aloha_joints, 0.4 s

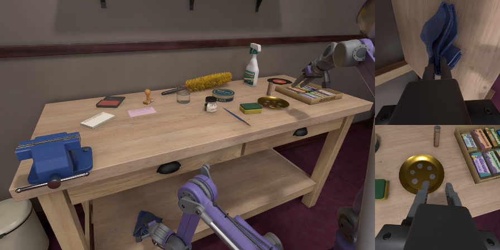R joints 41 -15 51 26 37 -24, 412 -426 1019, 63 -33 -71, -47 -88 0, 32. L joints 16 60 155 27 31 -121, 588 330 330, 75 2 -66, -66 -2 -75, 9. Torso joints 8. Camera -99 538 1307, 74 -48 -47, -54 -84 1
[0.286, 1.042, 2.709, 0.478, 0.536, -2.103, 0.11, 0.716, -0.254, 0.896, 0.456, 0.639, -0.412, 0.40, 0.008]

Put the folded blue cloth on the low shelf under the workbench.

[0.300, 1.118, 2.783, 0.504, 0.610, -2.172, 0.05, 0.715, -0.254, 0.896, 0.455, 0.639, -0.411, 0.40, 0.008]
